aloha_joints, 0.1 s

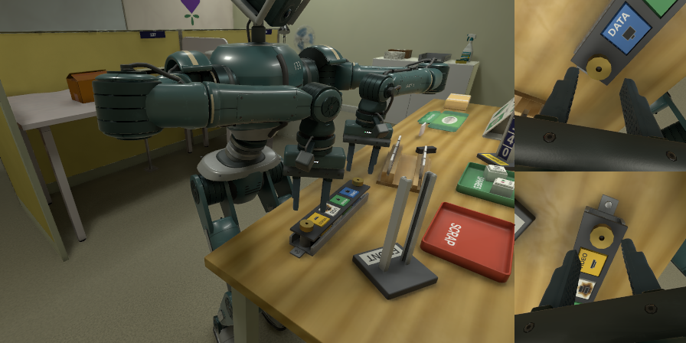R joints 100 36 -97 118 -84 86 122, 378 -102 939, 1 0 -100, -66 -75 0, 44. L joints 91 48 -89 135 94 -91 -142, 304 145 928, -2 -1 -100, -75 -66 2, 44. Torso joints 349. Base. Camera 740 -466 1266, -75 49 -45, 55 84 0
[1.592, 0.835, -1.545, 2.354, 1.633, -1.581, -2.471, 0.40, 1.748, 0.625, -1.689, 2.051, -1.458, 1.494, 2.136, 0.40, 0.349, 0.000, 0.000, 0.000]

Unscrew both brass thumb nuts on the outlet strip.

[1.588, 0.840, -1.562, 2.359, 1.611, -1.566, -2.619, 0.40, 1.739, 0.619, -1.711, 2.050, -1.475, 1.475, 2.479, 0.40, 0.349, 0.000, 0.000, 0.000]
